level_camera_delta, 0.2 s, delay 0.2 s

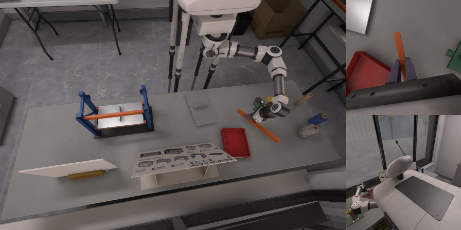R 530 886 431, -25 94 25, 71 0 71, 12. Base. Camera 981, 5 90 44, 100 -5 0

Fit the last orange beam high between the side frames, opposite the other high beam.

R402453502499487501488 B500500500
